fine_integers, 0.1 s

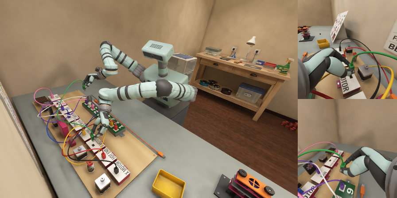R 588 -261 154, 70 1 -71, 1 -100 0, 5, tips 13 27 104, 14 50 105, 6 38 53. L 727 90 89, 73 3 -68, 2 -100 -2, 4, tips 13 -27 105, 13 -50 106, 5 -38 53. Base. Camera 917 521 565, -68 -53 -51, -67 74 12
58805,-26084,15417,-29002,-65,-11956,465,1332,2657,10445,1385,4969,10547,552,3795,5262,72655,8985,8870,-28601,-162,-12373,442,1306,-2666,10457,1305,-4968,10556,541,-3769,5312,0,0,0

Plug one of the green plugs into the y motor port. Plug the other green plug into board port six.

58847,-26086,15436,-29013,-66,-11968,0,1486,4090,9969,1580,3549,10017,549,3744,5325,72817,9006,8594,-28607,-126,-12418,0,1504,-4175,9957,1616,-3429,9976,537,-3718,5377,25,-27,-3
